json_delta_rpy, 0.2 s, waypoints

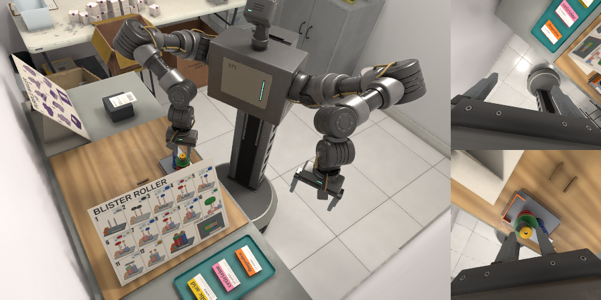R 445 -87 157, 0 0 -100, 39 -92 0, 40. L 479 415 315, 0 0 -100, 0 -100 0, 110. Base. Camera 1083 397 1090, -60 -28 -75, -50 86 8

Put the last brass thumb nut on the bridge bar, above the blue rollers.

{"right": {"position": {"x": 0.3, "y": -0.6, "z": 0.0}, "rotation": {"roll": 0.3, "pitch": 0.0, "yaw": 30.0}}, "left": {"position": {"x": -0.1, "y": -0.2, "z": 0.6}}, "base": {"forward": 0.0, "left": 0.0, "turn_left": -0.1}}
